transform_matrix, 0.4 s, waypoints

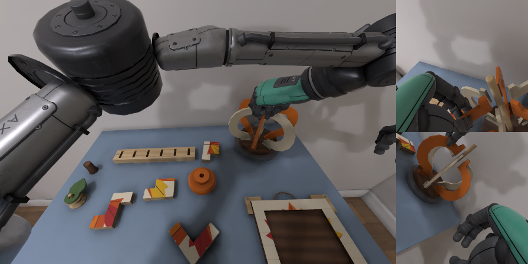R 472 -339 146, 33 0 -94, 67 71 23, 19, tips 15 30 124, 24 64 126, 6 64 125, -10 40 66, -21 39 59. L 539 -79 178, 25 0 -97, -41 -91 -11, 0, tips 16 -40 123, 24 -54 125, 6 -53 125, -10 -43 55, -22 -41 51. Base. Head 12 28. Camera 201 19 410, 71 18 -68, 20 -98 -5
right matrix: -0.669 0.666 0.329 0.472 0.706 0.708 0.003 -0.339 -0.231 0.234 -0.944 0.146; gripper: 0.019; thumb: 0.015 0.030 0.124; index: 0.024 0.064 0.126; middle: 0.006 0.064 0.125; ring: -0.010 0.040 0.066; little: -0.021 0.039 0.059
left matrix: 0.879 -0.409 0.247 0.539 -0.422 -0.907 0.002 -0.079 0.223 -0.106 -0.969 0.178; gripper: 0.000; thumb: 0.016 -0.040 0.123; index: 0.024 -0.054 0.125; middle: 0.006 -0.053 0.125; ring: -0.010 -0.043 0.055; little: -0.022 -0.041 0.051
base: 0.000 0.000 0.000
head: 0.209 0.490

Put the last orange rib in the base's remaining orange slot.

right matrix: -0.669 0.667 0.328 0.471 0.707 0.707 0.003 -0.338 -0.230 0.234 -0.945 0.145; little: -0.021 0.040 0.059
left matrix: 0.879 -0.408 0.247 0.539 -0.422 -0.907 0.001 -0.079 0.224 -0.105 -0.969 0.176; thumb: 0.019 -0.085 0.093; index: 0.017 -0.028 0.110; middle: 0.004 -0.029 0.109; little: -0.021 -0.040 0.052
base: 0.000 0.000 -0.001
head: 0.210 0.485
